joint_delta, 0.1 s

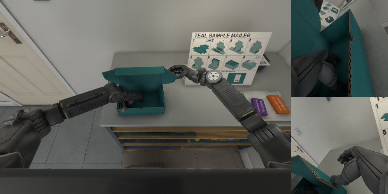R joints 29 38 -36 80 108 -36 10, 581 -135 150, -5 93 -37, 100 4 -3, 43, tips 12 13 104, 17 69 106, 3 69 105, -10 69 102, -23 71 92. L joints 44 35 -75 93 52 -41 1, 482 54 14, 0 -1 -100, -56 83 -1, 70, tips 13 4 104, 18 -80 105, 4 -78 104, -11 -81 102, -23 -81 89. Torso joints 851. Base. Head 0 57. Camera 121 -1 647, 54 0 -84, 0 -100 0

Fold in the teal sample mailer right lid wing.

R483510482551473534541513t501490500i500503500m500503500r500503500l501502500 L497497496487504505493501t500498500i500500500m499495502r500500500l500500500 T499 B500500500
